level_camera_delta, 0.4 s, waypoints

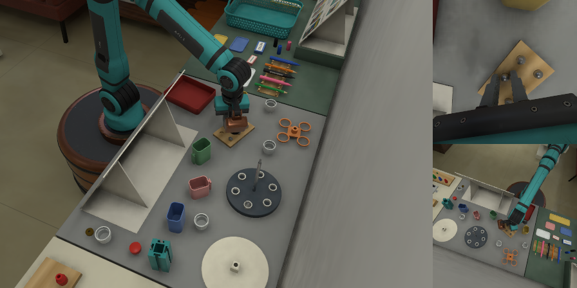R 73 908 828, 0 100 0, 99 0 14, 21. Base. Camera 932, 2 78 63, 100 -3 0

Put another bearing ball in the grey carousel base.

R500501501500501500479 B500500500
